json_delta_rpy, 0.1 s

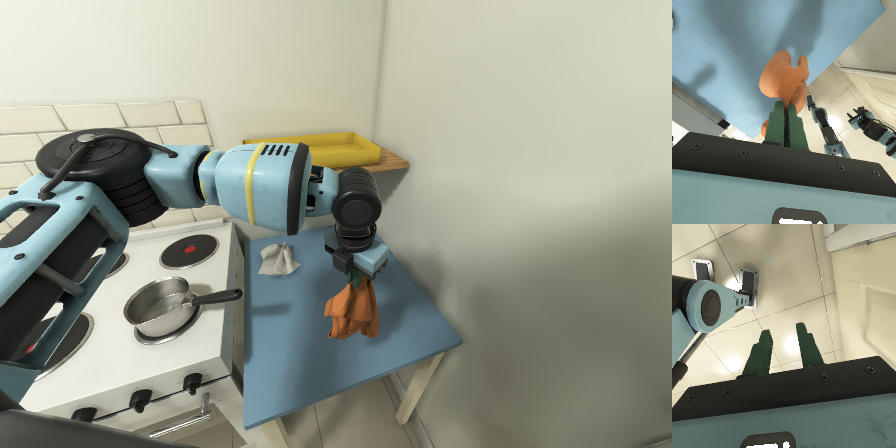R 62 -284 550, 0 0 -100, 35 -94 0, 32. L 420 22 1099, 13 -3 -99, -54 -84 -4, 4. Base. Head 9 34. Camera 98 13 1461, 82 12 -56, 15 -99 0

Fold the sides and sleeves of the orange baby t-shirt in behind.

{"left": {"grip": 0.02}}
